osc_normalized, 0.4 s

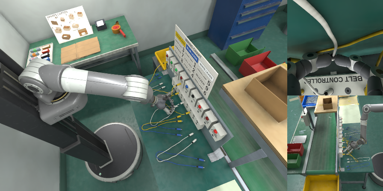R 643 -140 762, 68 -30 -66, 50 86 13, 5, tips 0 -19 159, 30 120 161, 0 9 161, -30 120 161. Base. Camera 286 -576 1781, 17 53 -83, 87 -48 -13

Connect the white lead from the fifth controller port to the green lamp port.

[-0.089, 0.049, 0.101, 0.000, 0.000, 0.000, 1.00, 0.000, 0.031, -0.024, 0.000, -0.060, 0.046, 0.000, -0.039, -0.032, 0.000, -0.064, 0.046, 0.000, 0.000, 0.000]
